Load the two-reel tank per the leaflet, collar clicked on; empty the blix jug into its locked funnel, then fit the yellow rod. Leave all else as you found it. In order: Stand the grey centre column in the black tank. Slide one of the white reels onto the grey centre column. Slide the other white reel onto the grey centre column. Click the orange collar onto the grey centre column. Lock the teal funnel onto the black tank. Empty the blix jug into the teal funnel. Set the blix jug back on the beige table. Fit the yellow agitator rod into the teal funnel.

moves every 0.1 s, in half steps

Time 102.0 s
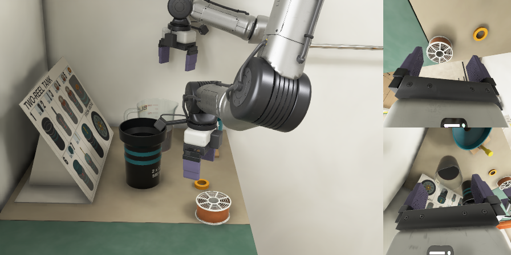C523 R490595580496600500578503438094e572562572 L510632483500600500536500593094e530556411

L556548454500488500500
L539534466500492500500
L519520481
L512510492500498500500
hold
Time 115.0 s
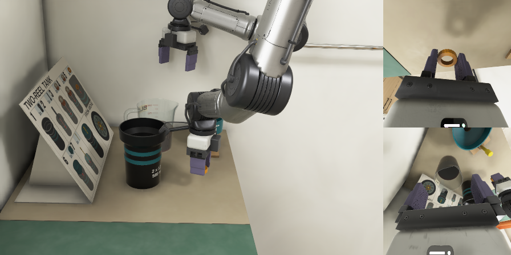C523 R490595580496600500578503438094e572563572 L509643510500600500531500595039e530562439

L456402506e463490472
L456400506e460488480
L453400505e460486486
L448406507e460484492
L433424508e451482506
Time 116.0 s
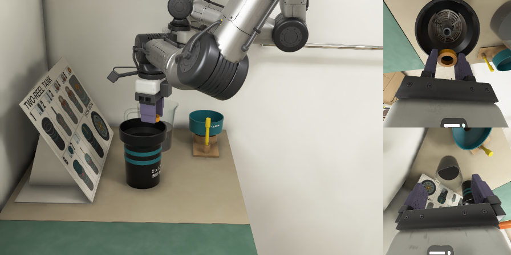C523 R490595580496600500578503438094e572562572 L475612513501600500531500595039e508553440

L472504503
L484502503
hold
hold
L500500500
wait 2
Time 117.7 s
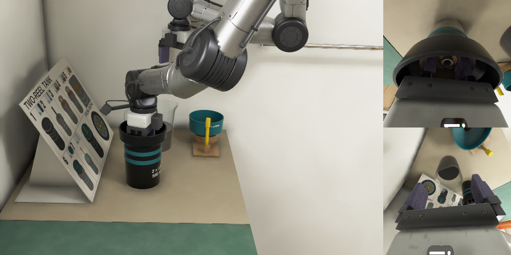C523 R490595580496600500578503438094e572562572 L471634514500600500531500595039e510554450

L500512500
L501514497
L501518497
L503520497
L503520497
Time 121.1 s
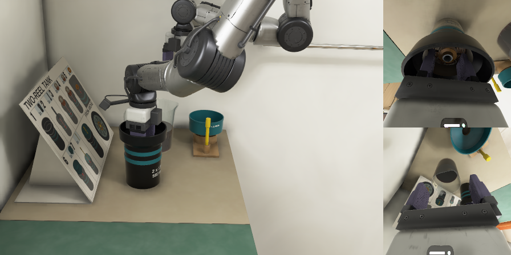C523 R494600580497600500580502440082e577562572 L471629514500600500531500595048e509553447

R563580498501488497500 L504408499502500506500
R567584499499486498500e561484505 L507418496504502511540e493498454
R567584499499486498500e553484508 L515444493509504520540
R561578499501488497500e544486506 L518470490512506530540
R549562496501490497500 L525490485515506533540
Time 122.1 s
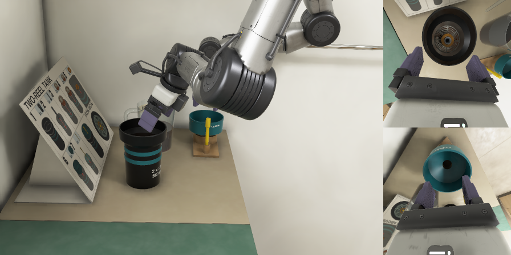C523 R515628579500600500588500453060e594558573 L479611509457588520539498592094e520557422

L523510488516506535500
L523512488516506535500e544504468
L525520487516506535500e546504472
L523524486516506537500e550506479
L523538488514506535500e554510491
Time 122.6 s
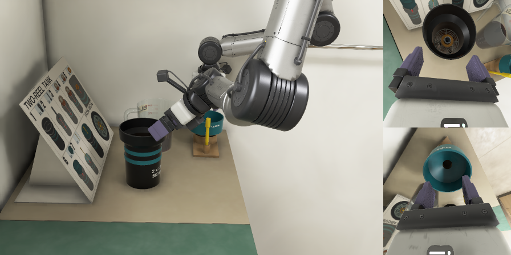C523 R515628580500600500588500453060e593557573 L485615506434567533544499590094e532558415

L523550488513506532500
R501500502 L516548492509504520500
L511538496506502511500
L502520499
hold
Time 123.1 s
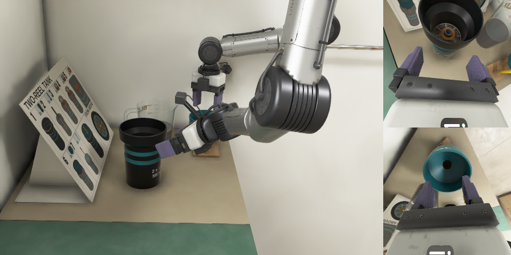C523 R516628580500600500588500453060e594557573 L489625505425553540547500588094e541560417

hold
hold
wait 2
L497500499
hold
hold
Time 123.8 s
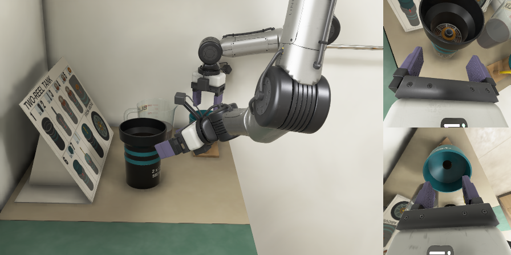C523 R515628580500600500588500453060e594557573 L489625504425553540547500588094e540560417

hold
R500510500500500500507
R500524500
R500540500
R500548500
R502544499
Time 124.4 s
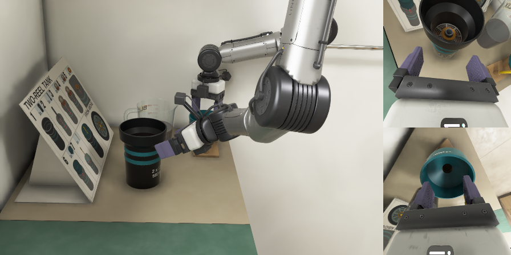C523 R515635580500600500588500453067e591558572 L489625504425553539547500588094e540560417

R502534499
R500520500
R498512501500500500527
R500506500
R500504500
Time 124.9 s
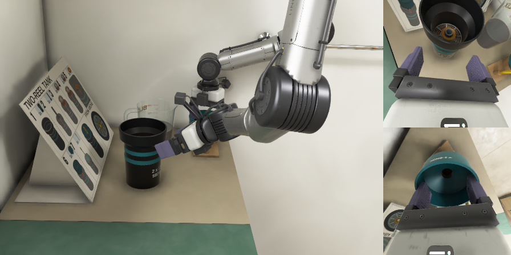C523 R516640580500600500588500453078e589559571 L489625504425553540547500588094e540560417

R501504502
hold
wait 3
R500490500
R500474500e511496509
R500450500e518492511
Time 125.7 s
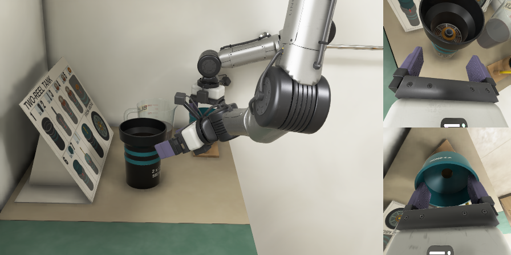C523 R515638579500600500588500453081e590559572 L489625504425553540547500588094e540560417

R497434499500498500500e520490510
R489416487500494500500e517492507
R483410474500486500500
R471418457500476500500
R460436442500468500500
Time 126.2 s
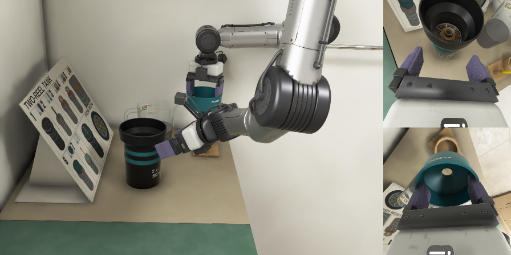C523 R511616573500600500593500464081e593557574 L489625504425553540547500588094e540560417

R450454432500464500500
R451466430499462498500
R451472430499462498500e444516502
R451472428500462500500
R449472430498462501500
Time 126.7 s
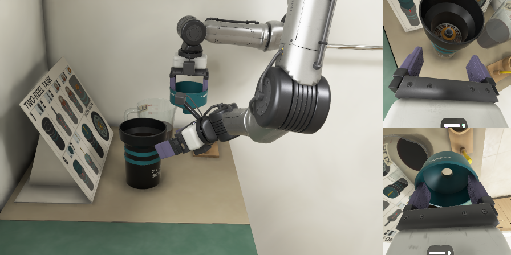C523 R499607555500600501600500497081e580561573 L489625504425553539547500588094e540560417

R451472428498462501500
R451472430500462500500
R451470428500462500500
R449472430500462500500
R449474430498462501500e427502482
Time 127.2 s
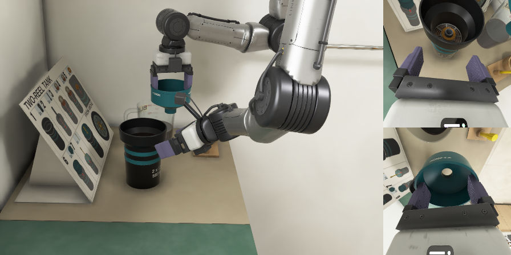C523 R486600537500600501595500531081e563564569 L489625504425553539547500588094e540560417

R451480430498462501500e426498480
R451486430500464500500e427496478
R451494430500464500500
R452498432500464500500
R463504445498470501500
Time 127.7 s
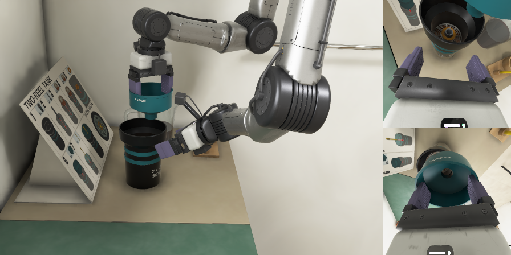C523 R474598519500600501580500560081e545563562 L489625504425553539547500588094e540560417

R472506459498478501500
R484506476500486500500
R489502487500492500500
R496500495
hold
hold
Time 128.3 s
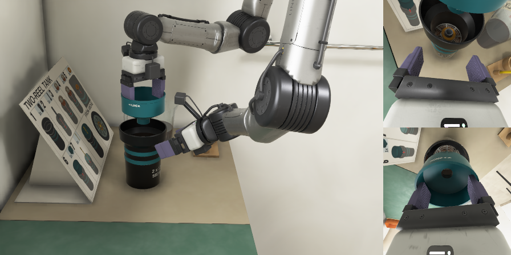C523 R471599514500600500574500567081e539562559 L489625504425553540547500588094e540560417

hold
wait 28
R500514500
R500530500
R500554500
R497568499 L498500501
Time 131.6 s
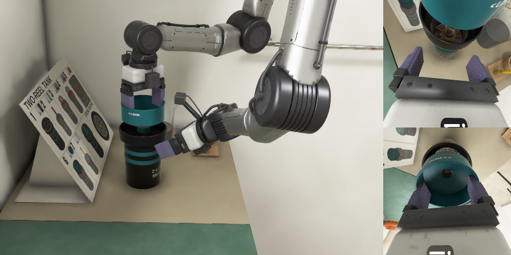C523 R471607514500600500574500567081e540562559 L489625504425553540547500588094e540560417

R500564500 L487500506
R500548500 L477498512
R500532500 L470498516501502502500
R500524500500502500500 L472500516
R501514497500514500500 L478500511
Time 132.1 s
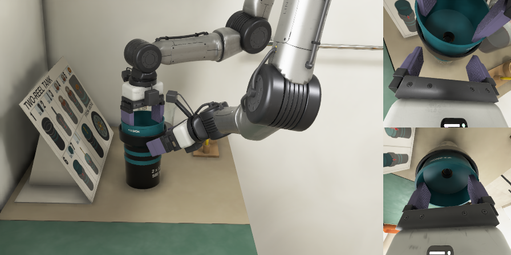C523 R471616514500600500575500566082e540562557 L483625508425553540547500588094e537561420

R504512499500528500500 L485500507
R506512500499536498500e512504485 L493500504
R510512499499538498500e514504485
R511512496499538498500e515504482 L492500507
R511512496499538498500
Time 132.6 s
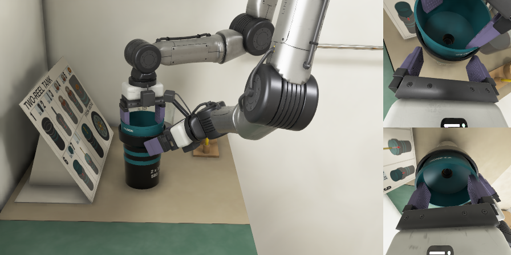C523 R470616514499600500592500540082e542562553 L482625508425553540547500588094e537561421

R511512496499538498500
R513512496499538498500
R511512496499536498500
R511512496499536498500
R511510496499538498500
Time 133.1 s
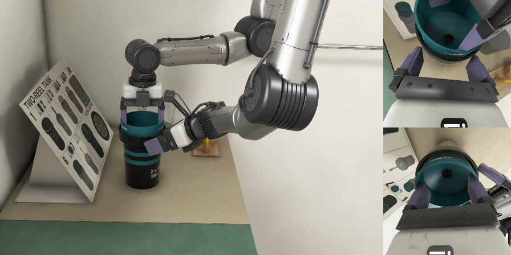C523 R470616514499600500600501509082e545562548 L482625508425553540547500588094e537561421

R513510496499538498500
R511510496499538498500
R511510496499540498500
R511510496499540498500
R513510496499540498500e515498480
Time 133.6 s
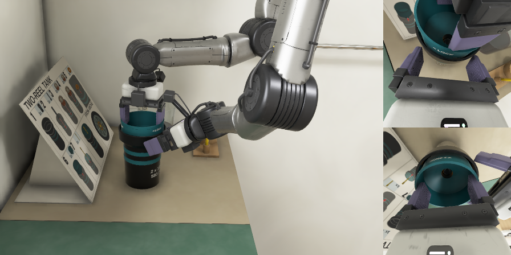C523 R470616514499600500598501478082e547562542 L482625508425553541548500588094e536561421

R513510496499542498500e513498483
R511510496499540498500e509498489
R511510494499526498500e506500494 L489498506
R510510492499512498500
L489496504500498500500
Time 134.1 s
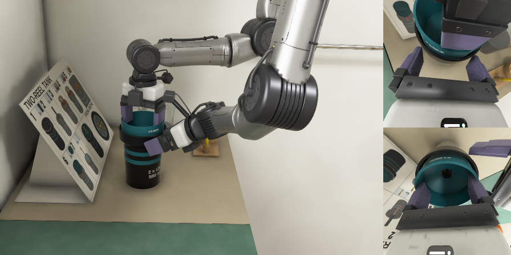C523 R471616514499600500591501459082e548562540 L482625508426553541548500588094e536561421

R511510494
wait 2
R507508496 L496496501
R505504496 L505496496
R504500499 L519496487e508498487
R501494502499500498500 L532500481e513496481
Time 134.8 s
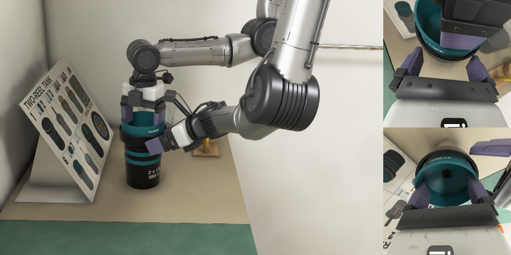C523 R471616514500600500591501458082e548562540 L483625507425553540547500588094e537561420

R499490503 L532502481
R496486501 L523500488
R497488499 L511500494
hold
hold
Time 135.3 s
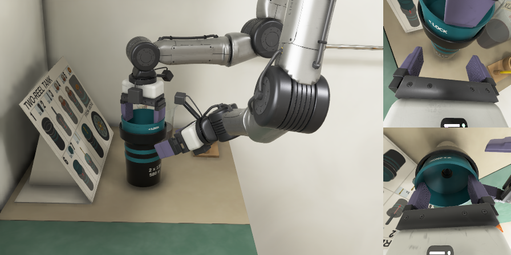C523 R471615514501600500591500459082e548561540 L489625504425553540547500588094e540560417

L500500500
hold
L500500500
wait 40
R498500501
R498504501
R498508501
R500506500
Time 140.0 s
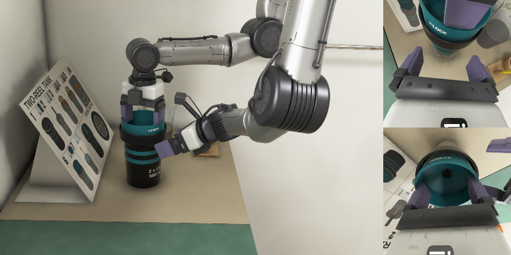C523 R471616514500600500591500459082e548561540 L489625504425553540547500588094e540560417

R500502500
R500500500500500500490
R500500500500500500490
R500500500500500500490
R500500500500500500490
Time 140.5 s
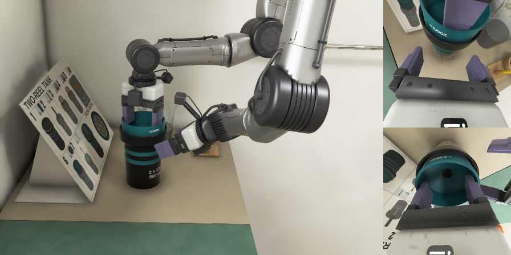C523 R471616514500600500591500459072e548561540 L489625504425553540547500588094e540560417

R500500500500500500492
hold
hold
hold
hold
hold
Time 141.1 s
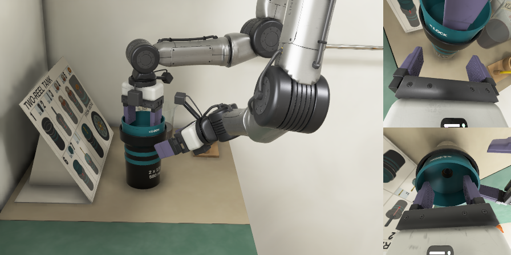C523 R471616514500600500591500459064e548561540 L489625504425553540547500588094e540560417

R500492500 L501494489499506498500
R500480500 L503486476497514497500
R499462498 L503478457495524497500
R500450500 L503472446492530496500
R500456500 L505468439492534494500
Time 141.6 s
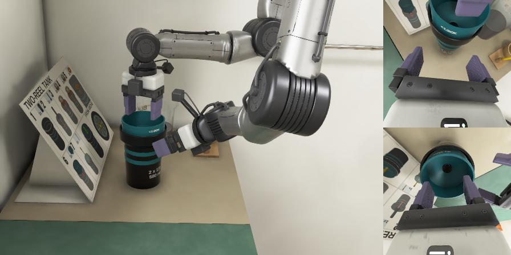C523 R471608514500600500591500458064e548561539 L489620495435557550562502579094e536555405

R499470498500500500486 L503466438492536494500e445442411
R500484500 L504466437494536494500e443436418
R500494500 L504466437494536494500e445432423
L506468437494536494500e448428431
L504468437492536494500
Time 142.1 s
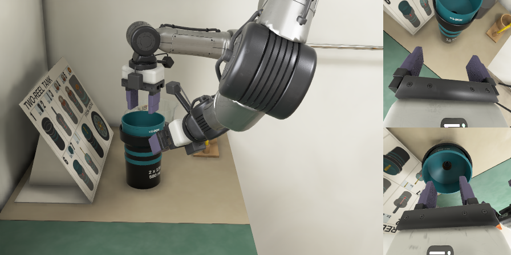C523 R471605514500600500591500458050e549562539 L491612479456564564584502555094e523539384

L504466435492536494500
L504466437492536494500
L506468437492536494500
L505468439494536494500
L502476449494528496500
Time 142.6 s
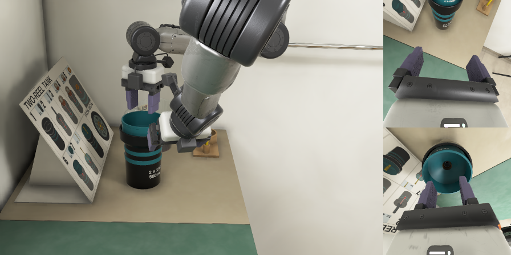C523 R471605514500600500591500458050e549562539 L493603463480570569596501527094e510518372

L501484464497520497500
L503492484
L500498494497504499500
L500500500
hold
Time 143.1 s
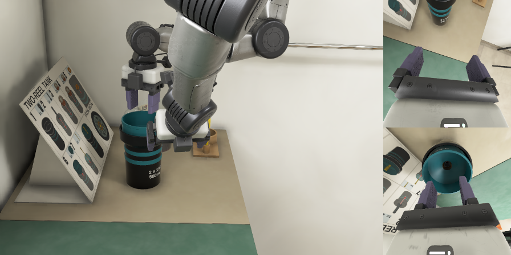C523 R471605514500600500591500458050e549562539 L493601460486571569598500520094e506511370

Re497500509
Re492502526
Re486504540
Re485504539
hold
